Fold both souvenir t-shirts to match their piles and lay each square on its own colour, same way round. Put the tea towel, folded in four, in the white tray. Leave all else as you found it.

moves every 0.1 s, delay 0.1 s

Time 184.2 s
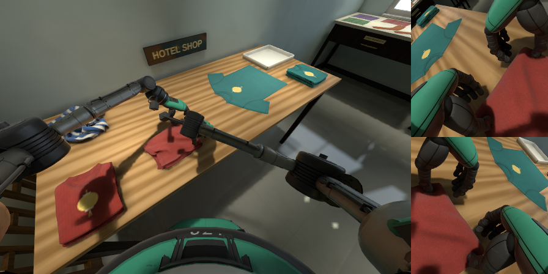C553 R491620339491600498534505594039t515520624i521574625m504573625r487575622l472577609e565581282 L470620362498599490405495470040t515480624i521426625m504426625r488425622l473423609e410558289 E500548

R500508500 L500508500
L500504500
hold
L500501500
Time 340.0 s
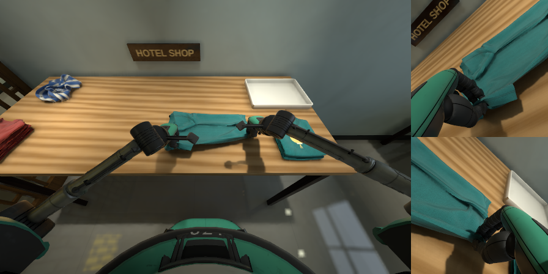C553 R548617343500600502499498600000t516545622i519559626m504554625r487550622l472552609e611566260 L470609327500600502500502400000t517456622i521444625m505445624r487449622l472447609e401583256 E500548

R500496502497500500500 L501485520497500500500
R500496503497500500500 L501487521496501500500
R500496504496500500500 L501489523496503500500
R500497505496500500500 L500490524496503500500
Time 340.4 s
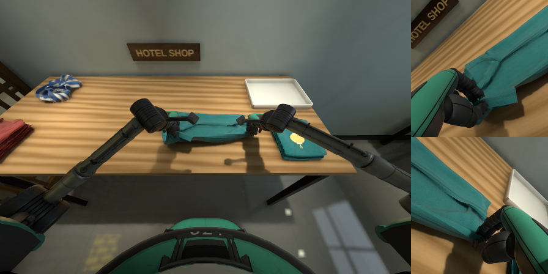C553 R548615344500600497500503600000t516545622i519559626m504554625r487550622l472552609e610566262 L470603336499600496498496400000t517456622i521444625m505445624r487449622l472447609e405582264 E500548

R500498505496499500500 L500493524497503500500
R500498505496500500500 L501495524497504500500
R500499505496500500500 L501498524496505500500
R500500506496500500500 L501501524496505500500
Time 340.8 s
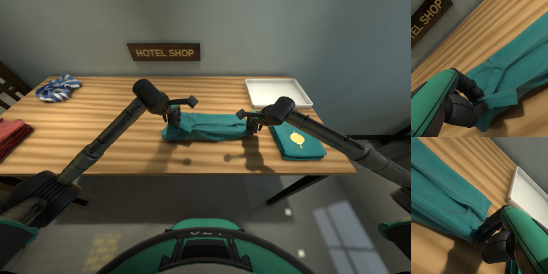C553 R548615346500600491499509600000t516545622i519559626m504554625r487550622l472552609e608566265 L470601346499600490492490401000t517456622i521444625m505445624r487449622l472447609e410580272 E500548

R500502506496500500500 L501504524496504500500
R500503505496500500500 L501506524496504500500
R500503505496500500500 L501508523497505500500
R500503505496500500500 L501510523497505500500
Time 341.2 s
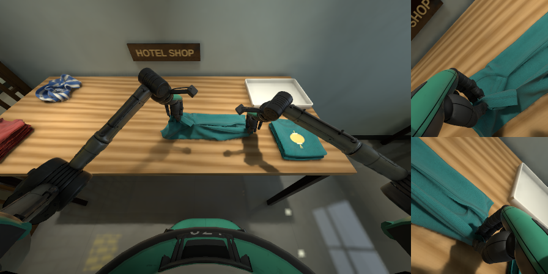C553 R548616349500599485499515599000t516545622i519559626m504554625r487550622l472552609e606566268 L471604356498599484486484402000t517456622i521444625m505445624r487449622l472447609e415577278 E500548

R500504505497500500500 L500512521498505500500
R500505505498500500500 L500514520498504501500
R500505504498500500500 L500516518499504501500
R500506503 L500518516499503500500
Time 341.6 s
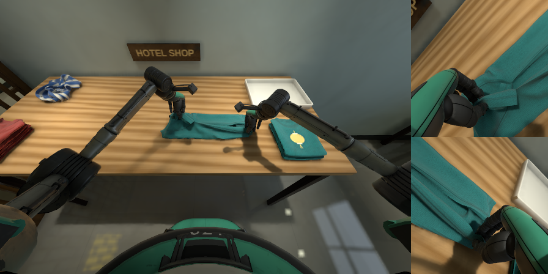C553 R548618350500598481499519598000t516545622i519559626m504554625r487550622l472552609e604567270 L471610365495598480480480404000t517456622i521444625m505445624r487449622l472447609e420575283 E500548

R500505503499500500500 L500517512499502500500
R500504502 L500513509500502500500
R500502501 L500508506
hold
